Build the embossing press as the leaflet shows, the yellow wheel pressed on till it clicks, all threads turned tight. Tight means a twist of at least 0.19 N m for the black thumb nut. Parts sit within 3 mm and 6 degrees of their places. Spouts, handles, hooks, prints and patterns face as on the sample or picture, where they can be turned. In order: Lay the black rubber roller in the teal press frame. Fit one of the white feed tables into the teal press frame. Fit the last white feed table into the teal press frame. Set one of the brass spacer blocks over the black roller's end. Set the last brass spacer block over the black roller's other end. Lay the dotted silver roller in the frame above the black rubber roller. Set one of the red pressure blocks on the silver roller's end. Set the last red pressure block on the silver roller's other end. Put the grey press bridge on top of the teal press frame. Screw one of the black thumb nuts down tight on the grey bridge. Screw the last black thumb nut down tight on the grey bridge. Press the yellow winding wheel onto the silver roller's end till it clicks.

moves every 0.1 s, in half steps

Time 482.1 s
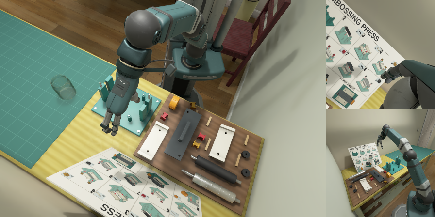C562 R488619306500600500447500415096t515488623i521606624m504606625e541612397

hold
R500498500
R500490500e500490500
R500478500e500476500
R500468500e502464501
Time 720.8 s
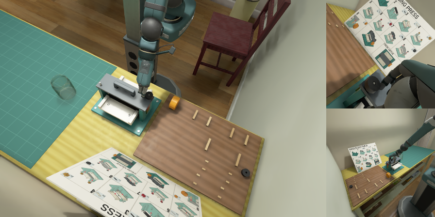C562 R500659355500600500473500404023t516521624i515574625m507544574e521544443

Ri500493499
Ri500499500
R496500499500500500500i500501500
R491498479
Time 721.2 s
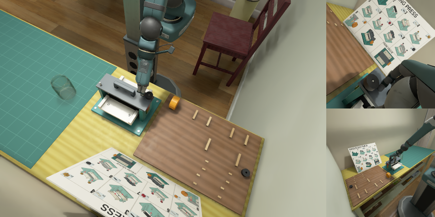C562 R500659354500600500473500404022t515521624i515572625m507544574e521544443

R484500439i500501500
R495502432500498500500
R526502464500492500500
R550498490500488500500
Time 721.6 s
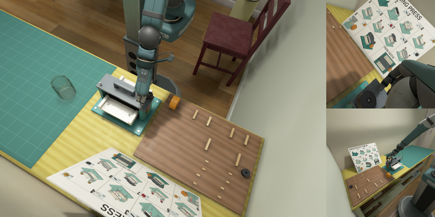C562 R501660345500600501476501403026t510517624i515572625m507544574e520547436

R557496486500488500500
R549498495498490499500t507506500
R535500536t506510500
R509500557498500499500t504509499
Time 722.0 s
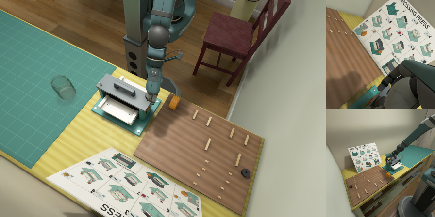C562 R510660348500600500482500402023t516521624i515572625m507544574e523546438

R476498537500508500500t500502500
R453500512500512500500t499499500
R440502517501514498500
R443500530501514498500
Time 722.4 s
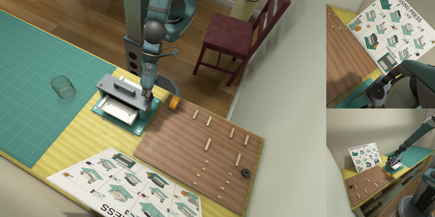C562 R502659352500600500474500403025t516521624i516579626m507544574e522545442

R465500525i498492500
Ri499494500
Ri500499500
hold
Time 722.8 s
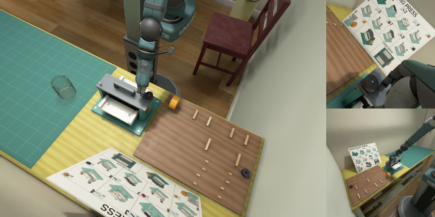C562 R499659354500600500472500404022t516521624i515572625m507544574e521544443

hold
R500500482500498500500i500501500
R503500463500496500500
R513500466500494500500
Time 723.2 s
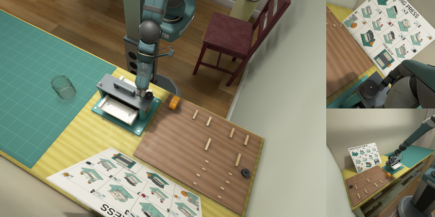C562 R500659350500600500474500404023t516521624i515573625m507544574e520545440

R526500482500492500500
R526498494
R518498497500496500500
R510500498
